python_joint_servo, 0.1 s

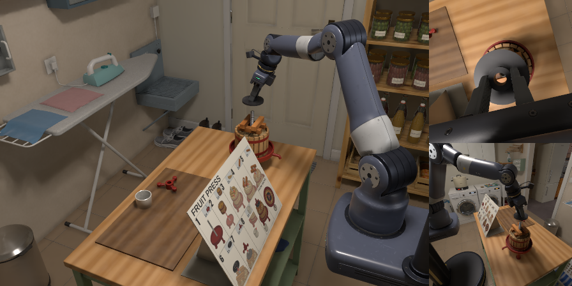R joints 41 43 59 14 62 -44, 552 -366 316, 35 -2 -94, -5 -100 0, 31. Torso joints 586. Base. Camera 127 928 942, 36 -77 -52, -91 -40 -3
arm.servo_j([0.719, 0.755, 1.030, 0.246, 1.087, -0.759])
arm.gripper.move(0.031)
torso.move(0.586)
base.move(0.000, 0.000, 0.000)

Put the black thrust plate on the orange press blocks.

arm.servo_j([0.719, 0.773, 1.061, 0.254, 1.039, -0.773])
arm.gripper.move(0.000)
